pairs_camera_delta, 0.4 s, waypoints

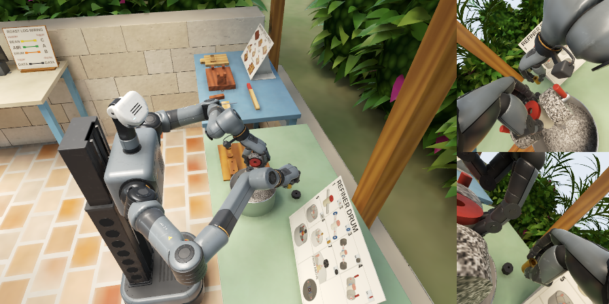R 238 119 1113, 28 55 78, 74 -65 19, 15, tips 16 30 123, 25 61 125, 6 62 124, -13 42 57. L 106 48 1120, 1 73 68, -99 -10 12, 35, tips 17 -21 124, 26 -71 125, 6 -72 125, -14 -43 57. Base. Camera 1011, -2 -74 -67

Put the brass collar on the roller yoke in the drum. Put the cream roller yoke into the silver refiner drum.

R: position x=-1 y=-1 z=+0 rotation rx=-0.1 ry=+0.0 rz=+0.0 grip=-15 thumb thumb_x=+2 thumb_y=+18 thumb_z=-6 index index_x=-1 index_y=-9 index_z=-3 middle middle_x=+0 middle_y=-7 middle_z=-3 ring ring_x=+0 ring_y=+0 ring_z=+0 | L: position x=-1 y=+4 z=+1 rotation rx=-0.6 ry=+0.5 rz=+0.0 grip=-15 thumb thumb_x=+3 thumb_y=-34 thumb_z=-11 index index_x=-2 index_y=+18 index_z=-5 middle middle_x=+0 middle_y=+18 middle_z=-7 ring ring_x=+0 ring_y=+0 ring_z=+0 | base forward=+0 left=+0 turn_left=+0.0
